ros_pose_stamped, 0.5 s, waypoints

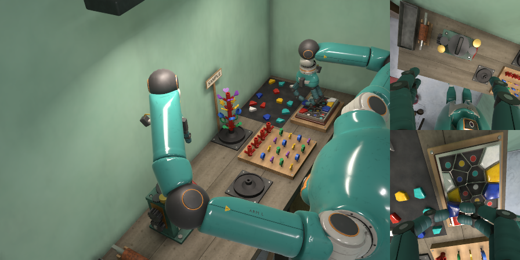R 252 -554 59, 0 0 -100, -92 39 0, 14, tips 0 -18 130, 12 15 130, -12 11 131. L 501 79 307, 0 0 -100, 0 -100 0, 126, tips 0 75 145, 12 -74 147, -12 -74 147. Base. Camera 78 821 1080, 34 -70 -63, -93 -34 -13
right_pose: {position: {x: 0.2523, y: -0.5543, z: 0.0593}, orientation: {x: 0.554, y: -0.832, z: -0.001, w: 0.000}}
right_gripper: {position: 0.0140}
right_thumb: {thumb_x: 0.0000, thumb_y: -0.0180, thumb_z: 0.1298}
right_index: {index_x: 0.0115, index_y: 0.0150, index_z: 0.1303}
right_middle: {middle_x: -0.0115, middle_y: 0.0112, middle_z: 0.1312}
left_pose: {position: {x: 0.5009, y: 0.0787, z: 0.3074}, orientation: {x: 1.000, y: 0.002, z: -0.001, w: 0.001}}
left_gripper: {position: 0.1261}
left_thumb: {thumb_x: 0.0000, thumb_y: 0.0751, thumb_z: 0.1454}
left_index: {index_x: 0.0115, index_y: -0.0740, index_z: 0.1466}
left_middle: {middle_x: -0.0115, middle_y: -0.0740, middle_z: 0.1465}
base: {forward: 0.0000, left: 0.0000, turn_left: 0.000}

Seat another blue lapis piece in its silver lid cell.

right_pose: {position: {x: 0.2517, y: -0.5496, z: 0.0516}, orientation: {x: 0.597, y: -0.802, z: 0.000, w: -0.004}}
right_gripper: {position: 0.0000}
right_thumb: {thumb_x: 0.0000, thumb_y: -0.0128, thumb_z: 0.1272}
right_index: {index_x: 0.0115, index_y: 0.0110, index_z: 0.1284}
right_middle: {middle_x: -0.0115, middle_y: 0.0065, middle_z: 0.1284}
left_pose: {position: {x: 0.5009, y: 0.0786, z: 0.3076}, orientation: {x: 1.000, y: 0.002, z: -0.001, w: 0.001}}
base: {forward: -0.0001, left: 0.0001, turn_left: 0.000}
